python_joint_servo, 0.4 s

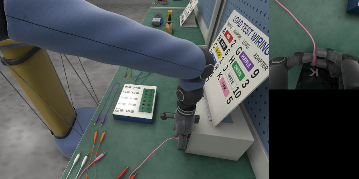R joints 84 56 -111 79 -62 0 35, 791 -564 848, 3 0 -100, 18 98 0, 3, tips 0 -13 159, 15 11 160, -15 14 160. Torso joints 846. Base. Camera 639 -906 1416, -5 76 -65, 100 2 -5
arm.servo_j([1.467, 0.972, -1.945, 1.386, -1.079, 0.003, 0.607])
arm.gripper.move(0.003)
arm.move_thumb(0.000, -0.013, 0.159)
arm.move_index(0.015, 0.011, 0.160)
arm.move_middle(-0.015, 0.014, 0.160)
torso.move(0.846)
base.move(0.000, 0.000, 0.000)

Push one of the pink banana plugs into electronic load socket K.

arm.servo_j([1.466, 0.972, -1.944, 1.384, -1.080, 0.005, 0.609])
arm.gripper.move(0.005)
arm.move_thumb(0.000, -0.015, 0.159)
arm.move_index(0.015, 0.012, 0.160)
arm.move_middle(-0.015, 0.015, 0.160)
